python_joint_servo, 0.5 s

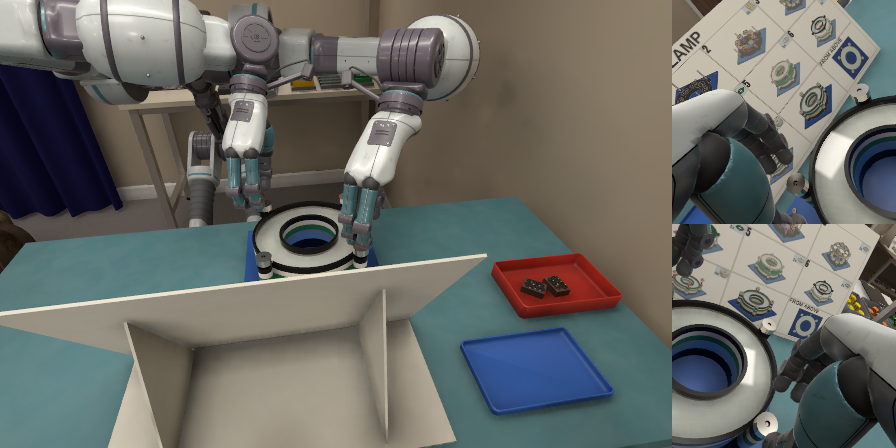R joints 143 3 -95 109 -106 99 -61, 597 226 123, 0 0 -100, 96 -27 0, 44, tips 21 26 153, 33 90 154, 9 90 154. L joints 121 77 -74 108 89 -64 6, 721 410 129, 1 -1 -100, -90 43 -1, 55, tips 21 -21 153, 33 -95 154, 9 -96 154. Torso joints 309. Base. Camera 1206 333 482, -81 5 -59, 7 100 -2
right.servo_j([2.498, 0.047, -1.652, 1.894, -1.849, 1.734, -1.056])
right.gripper.move(0.044)
right.move_thumb(0.021, 0.026, 0.153)
right.move_index(0.033, 0.090, 0.154)
right.move_middle(0.009, 0.090, 0.154)
left.servo_j([2.114, 1.345, -1.296, 1.881, 1.559, -1.123, 0.107])
left.gripper.move(0.055)
left.move_thumb(0.021, -0.021, 0.153)
left.move_index(0.033, -0.095, 0.154)
left.move_middle(0.009, -0.096, 0.154)
torso.move(0.309)
base.move(0.000, 0.000, 0.000)

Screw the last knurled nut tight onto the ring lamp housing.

right.servo_j([2.531, 0.204, -1.614, 1.955, -1.855, 1.665, -1.275])
right.gripper.move(0.083)
right.move_thumb(0.021, 0.005, 0.153)
right.move_index(0.033, 0.111, 0.154)
right.move_middle(0.009, 0.111, 0.154)
left.servo_j([2.153, 1.458, -1.252, 2.015, 1.387, -1.265, 0.518])
left.gripper.move(0.087)
left.move_thumb(0.021, -0.005, 0.153)
left.move_index(0.033, -0.112, 0.154)
left.move_middle(0.009, -0.111, 0.154)
